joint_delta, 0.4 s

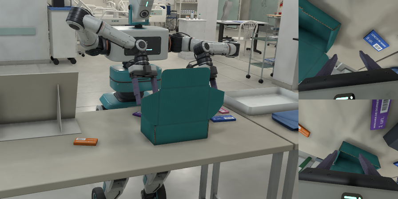R joints 125 26 -120 123 -101 63 -99, 466 -91 125, 48 1 -88, -25 96 -13, 89. L joints 88 48 -83 114 -117 85 -74, 542 205 123, 50 4 -86, -57 77 -30, 92. Torso joints 297. Base. Camera 1892 -666 607, -89 36 -29, 37 93 3

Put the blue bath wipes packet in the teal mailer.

R485469582494761543314500 L497562550400702604637500 B500500500
